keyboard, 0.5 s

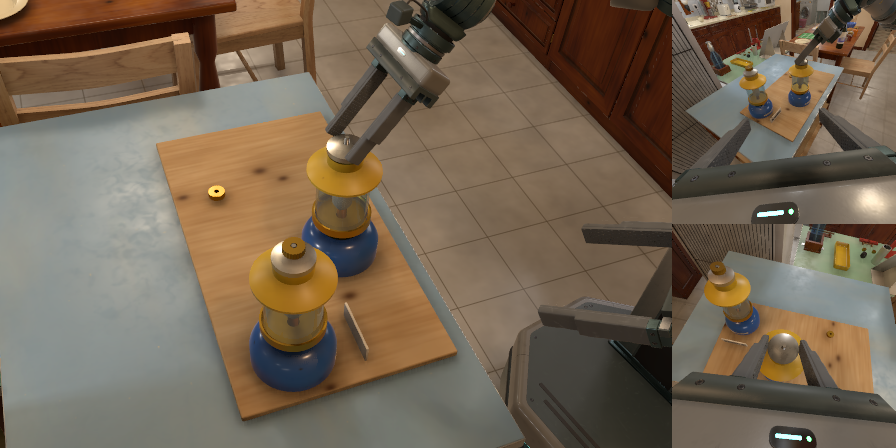R 46 676 806, -57 78 -27, -43 0 90, 57. L 304 626 526, -71 51 49, 53 -7 84, 128. Camera 929, 3 73 69, 100 -5 0

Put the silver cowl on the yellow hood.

R> d1 f2 x7
